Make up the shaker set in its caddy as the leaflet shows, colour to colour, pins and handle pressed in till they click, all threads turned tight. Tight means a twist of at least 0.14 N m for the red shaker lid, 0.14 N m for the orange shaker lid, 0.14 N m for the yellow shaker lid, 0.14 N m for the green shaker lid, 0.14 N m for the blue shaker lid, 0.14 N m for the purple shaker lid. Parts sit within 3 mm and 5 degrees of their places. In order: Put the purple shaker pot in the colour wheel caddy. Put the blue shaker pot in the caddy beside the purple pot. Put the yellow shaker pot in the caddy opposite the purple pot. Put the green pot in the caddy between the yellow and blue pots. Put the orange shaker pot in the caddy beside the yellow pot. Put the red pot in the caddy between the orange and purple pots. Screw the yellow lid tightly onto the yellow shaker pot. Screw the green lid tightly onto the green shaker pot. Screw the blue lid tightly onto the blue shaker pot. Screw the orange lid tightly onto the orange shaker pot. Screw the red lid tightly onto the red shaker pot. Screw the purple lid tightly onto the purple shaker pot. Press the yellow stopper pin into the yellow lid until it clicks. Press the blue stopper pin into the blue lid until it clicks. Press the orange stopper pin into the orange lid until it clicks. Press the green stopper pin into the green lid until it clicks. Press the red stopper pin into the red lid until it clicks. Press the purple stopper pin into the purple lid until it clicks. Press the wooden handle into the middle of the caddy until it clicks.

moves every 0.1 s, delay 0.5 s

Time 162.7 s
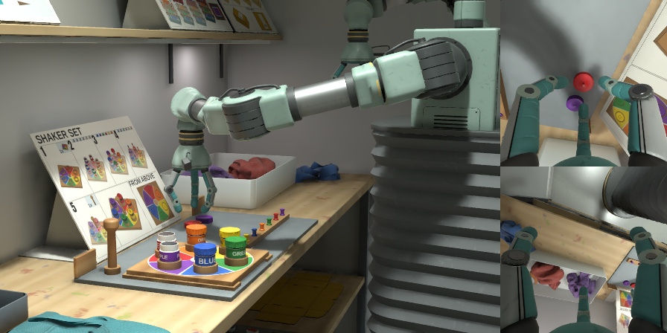C509 R577535774500600500451500413142t500418647i571541647m429541647e645457778 L467596682500600500416500446054t500535647i530482646m470482647e502535621

L501499499500500500500
hold
L501503499
L502509499
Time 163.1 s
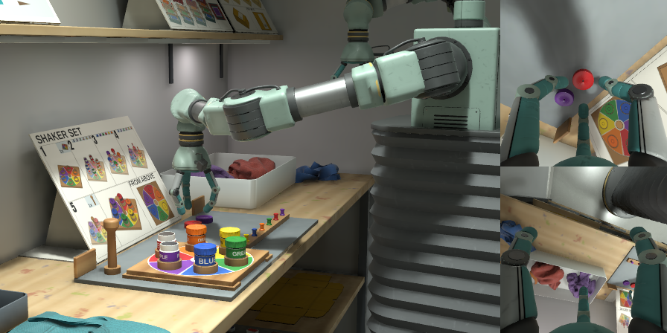C509 R577535774500600500451500413142t500418647i571541647m429541647e645457778 L467596684500600500437500423054t500535647i530482646m470482647e502535622

L502516499
L502521499
L501519499
L501515498
L500508498
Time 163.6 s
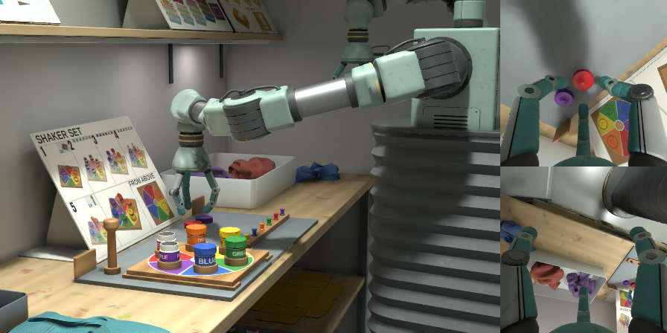C509 R577535774500600500451500413142t500418647i571541647m429541647e645457778 L467597684500600500437500423054t500535647i530482646m470482647e502535622

hold
L501500499
hold
hold
